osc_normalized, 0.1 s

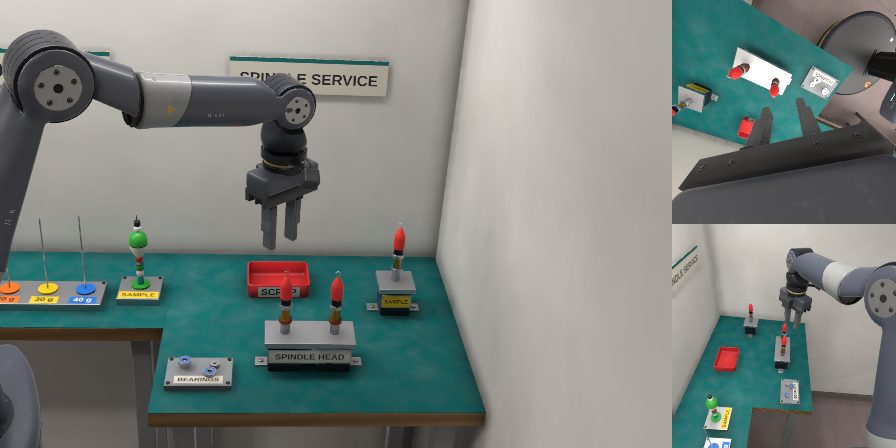R 564 68 261, -2 0 -100, -90 -43 2, 36. Base. Camera 186 -1042 921, 34 81 -48, 93 -36 6

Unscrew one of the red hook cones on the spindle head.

[0.003, 0.004, -0.027, -0.005, -0.008, -0.025, 0.35, 0.000, 0.000, 0.000]
